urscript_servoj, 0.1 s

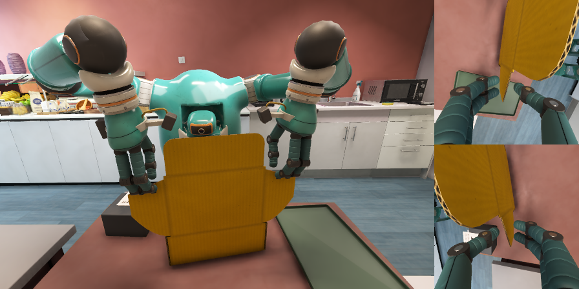R joints 104 51 -75 71 -68 97 -128, 532 -148 1033, -18 13 -97, 97 -12 -20, 24, tips 0 -21 145, 12 20 147, -12 20 147. L joints 98 46 -62 71 -77 102 -125, 531 124 1034, -18 -13 -98, -98 -10 19, 24, tips 0 21 145, 12 -20 147, -12 -20 147. Torso joints 466. Base. Camera 889 -68 1212, -94 15 -31, 17 99 -3
servoj([1.8154, 0.8826, -1.3146, 1.2374, -1.1905, 1.6862, -2.2317]) # right
rq_move(207) # right
set_thumb([0.000, -0.021, 0.145]) # right
set_index([0.012, 0.020, 0.147]) # right
set_middle([-0.012, 0.020, 0.147]) # right
servoj([1.7126, 0.8006, -1.0862, 1.2356, -1.3451, 1.7867, -2.1745]) # left
rq_move(207) # left
set_thumb([0.000, 0.021, 0.145]) # left
set_index([0.012, -0.020, 0.147]) # left
set_middle([-0.012, -0.020, 0.147]) # left
set_torso([0.466])
set_base([0.000, 0.000, 0.0000])

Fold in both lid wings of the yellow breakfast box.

servoj([1.7860, 0.8853, -1.3183, 1.2699, -1.2036, 1.6533, -2.2196]) # right
rq_move(225) # right
set_thumb([0.000, -0.018, 0.145]) # right
set_index([0.012, 0.015, 0.147]) # right
set_middle([-0.012, 0.015, 0.147]) # right
servoj([1.6831, 0.8013, -1.0918, 1.2661, -1.3570, 1.7564, -2.1577]) # left
rq_move(229) # left
set_thumb([0.000, 0.016, 0.145]) # left
set_index([0.012, -0.014, 0.147]) # left
set_middle([-0.012, -0.014, 0.147]) # left
